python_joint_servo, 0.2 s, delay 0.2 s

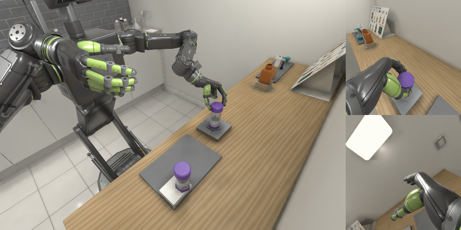R joints 81 48 -42 128 -132 80 -43, 498 -119 1314, 55 80 -22, 81 -58 -11, 96, tips 15 -12 123, 21 106 124, 4 106 125, -13 107 122, -28 104 102. L joints 82 52 -88 116 34 -86 140, 558 231 1004, 51 -29 -81, -48 -88 1, 47, tips 14 -13 124, 24 -74 125, 6 -74 125, -10 -43 56, -22 -42 51. Torso joints 437. Base. Camera 801 -327 1452, -51 57 -64, 78 63 -7
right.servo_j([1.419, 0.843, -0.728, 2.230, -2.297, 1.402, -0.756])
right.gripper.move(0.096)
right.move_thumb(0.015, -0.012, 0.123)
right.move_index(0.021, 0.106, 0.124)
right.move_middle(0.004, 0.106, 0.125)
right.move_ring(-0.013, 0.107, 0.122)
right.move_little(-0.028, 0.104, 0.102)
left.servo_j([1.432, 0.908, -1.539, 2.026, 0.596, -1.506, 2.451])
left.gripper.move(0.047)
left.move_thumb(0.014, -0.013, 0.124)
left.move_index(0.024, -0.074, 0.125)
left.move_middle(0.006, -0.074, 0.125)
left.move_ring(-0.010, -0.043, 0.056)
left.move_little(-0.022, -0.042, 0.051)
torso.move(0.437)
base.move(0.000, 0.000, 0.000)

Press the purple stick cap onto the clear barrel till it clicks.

left.servo_j([1.410, 0.824, -1.534, 1.994, 0.579, -1.668, 2.578])
left.gripper.move(0.032)
left.move_thumb(0.016, -0.033, 0.122)
left.move_index(0.023, -0.064, 0.123)
left.move_middle(0.006, -0.065, 0.123)
left.move_little(-0.021, -0.041, 0.052)
